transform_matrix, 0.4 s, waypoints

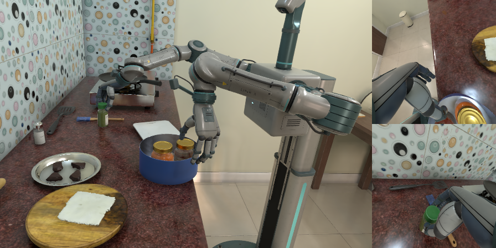R 755 -204 92, 27 21 -94, 64 -77 1, 37, tips 15 18 122, 21 71 123, 4 70 123, -12 69 120, -28 76 107. L 514 314 141, 25 -36 -90, 23 -88 42, 74, tips 15 -3 122, 21 -92 122, 4 -92 123, -13 -92 119, -28 -93 103. Camera 727 994 501, -26 -89 -37, -97 25 7
right matrix: 0.720 0.640 0.267 0.755 0.605 -0.768 0.209 -0.204 0.339 0.010 -0.941 0.092; gripper: 0.037; thumb: 0.015 0.018 0.122; index: 0.021 0.071 0.123; middle: 0.004 0.070 0.123; ring: -0.012 0.069 0.120; little: -0.028 0.076 0.107
left matrix: 0.941 0.229 0.249 0.514 0.310 -0.879 -0.362 0.314 0.136 0.418 -0.898 0.141; gripper: 0.074; thumb: 0.015 -0.003 0.122; index: 0.021 -0.092 0.122; middle: 0.004 -0.092 0.123; ring: -0.013 -0.092 0.119; little: -0.028 -0.093 0.103

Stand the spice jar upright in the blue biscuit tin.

right matrix: 0.720 0.640 0.266 0.755 0.605 -0.768 0.210 -0.204 0.339 0.010 -0.941 0.093; gripper: 0.018; thumb: 0.017 0.036 0.118; index: 0.021 0.059 0.121; middle: 0.004 0.063 0.121; ring: -0.012 0.063 0.119; little: -0.028 0.065 0.108
left matrix: 0.941 0.229 0.249 0.514 0.310 -0.879 -0.362 0.314 0.136 0.418 -0.898 0.142; middle: 0.004 -0.093 0.123; ring: -0.013 -0.093 0.119
